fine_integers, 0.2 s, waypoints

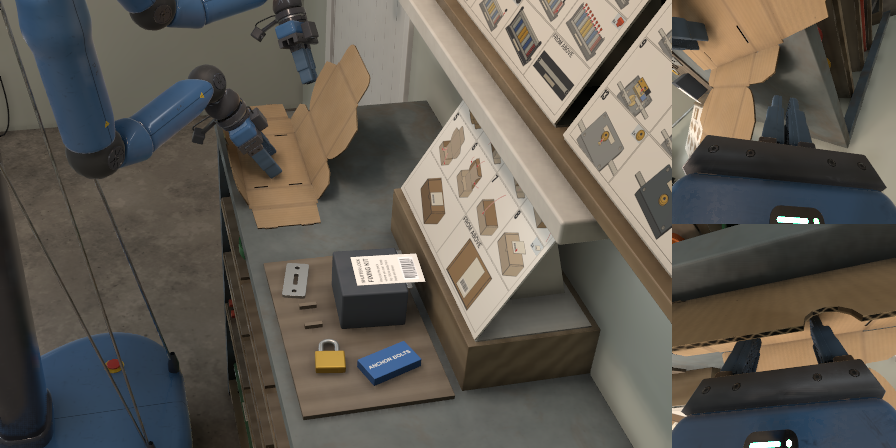R 454 55 20, 55 -1 -83, 2 100 0, 66. L 579 276 87, 17 -64 -75, 64 65 -41, 8. Base. Camera 160 -1668 1124, 20 79 -59, 97 -22 3
45377,5479,2031,314,25559,-86,6600,57932,27635,8668,8349,24866,-8295,831,0,0,0

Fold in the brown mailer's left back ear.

45333,5335,986,253,25698,-128,6600,57932,27635,6668,3646,26648,-9385,31,43,-8,-2
